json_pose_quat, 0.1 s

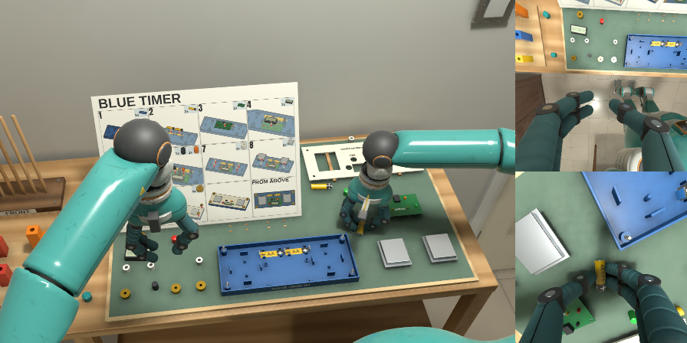R 493 -51 26, 1 1 -100, 41 91 1, 9, tips 0 -14 145, 12 12 146, -12 12 146. L 318 350 252, 0 0 -100, 0 -100 0, 21, tips 0 20 146, 12 -19 147, -12 -19 147. Base. Camera -186 261 985, 66 -8 -74, -11 -99 1
{"right": {"position": [0.493, -0.051, 0.026], "rotation": [0.001, 0.212, 0.977, 0.006], "gripper": 0.009, "thumb": [0.000, -0.014, 0.145], "index": [0.012, 0.012, 0.146], "middle": [-0.012, 0.012, 0.146]}, "left": {"position": [0.318, 0.350, 0.252], "rotation": [0.000, 1.000, 0.000, 0.000], "gripper": 0.021, "thumb": [0.000, 0.020, 0.146], "index": [0.012, -0.019, 0.147], "middle": [-0.012, -0.019, 0.147]}, "base": [0.000, 0.000, 0.000]}

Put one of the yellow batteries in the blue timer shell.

{"right": {"position": [0.493, -0.051, 0.032], "gripper": 0.000, "thumb": [0.000, -0.006, 0.142], "index": [0.012, 0.005, 0.144], "middle": [-0.012, 0.005, 0.144]}, "left": {"gripper": 0.022}}
